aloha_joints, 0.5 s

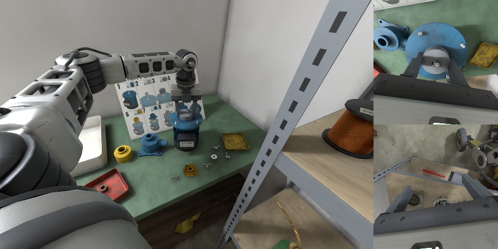R joints 46 135 -120 133 67 -25 3, 13 -457 46, 0 0 -100, 0 100 0, 110. L joints 92 58 -94 81 -89 87 66, 496 374 171, 0 0 -100, 68 -73 0, 55. Torso joints 435. Base. Head 39 39. Camera 107 54 519, 60 49 -63, 63 -78 0
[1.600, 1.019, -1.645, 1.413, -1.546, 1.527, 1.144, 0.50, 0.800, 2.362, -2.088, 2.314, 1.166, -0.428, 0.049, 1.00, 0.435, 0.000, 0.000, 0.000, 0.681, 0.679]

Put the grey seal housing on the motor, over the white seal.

[1.589, 1.019, -1.648, 1.412, -1.551, 1.514, 1.143, 0.69, 0.801, 2.362, -2.088, 2.314, 1.166, -0.428, 0.049, 1.00, 0.435, 0.000, 0.000, 0.000, 0.681, 0.679]
